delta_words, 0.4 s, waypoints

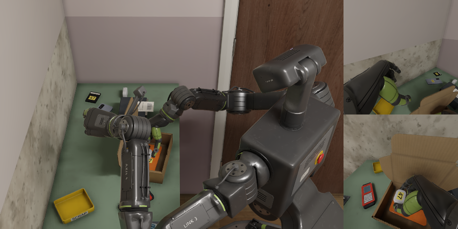R -88 1152 1025, -10 82 -56, -98 1 18, 24, tips 15 21 124, 15 76 125, 6 45 62, -10 43 56, -22 42 51. L -206 939 954, -9 80 60, 95 26 -19, 48, tips 15 -3 124, 15 -90 125, 6 -43 74, -10 -40 66, -21 -39 60. Base. Camera 2001, 0 69 72, 100 0 0

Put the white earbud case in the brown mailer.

R left 2 down 39 away 2 ccw 1 close 16t502519495i502481496m500500500r500500500l501499501 L right 0 open 1t500500500i500501500m500500500r500500500l500500500 B500500500
